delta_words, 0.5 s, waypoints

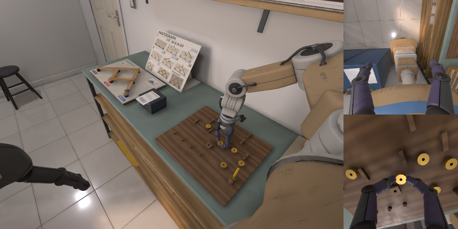R 217 600 474, 0 100 0, 30 0 -95, 20, tips 0 -18 146, 0 18 146. L -211 286 87, 0 100 -1, 76 0 65, 126, tips 0 75 146, 0 -74 147. Base. Head -40 42. Camera 636, 0 67 74, 100 0 0

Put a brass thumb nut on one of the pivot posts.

R right 12 up 100 away 11 ccw 17 close 15t500510496i500485494 L right 0 B500500500 E500500
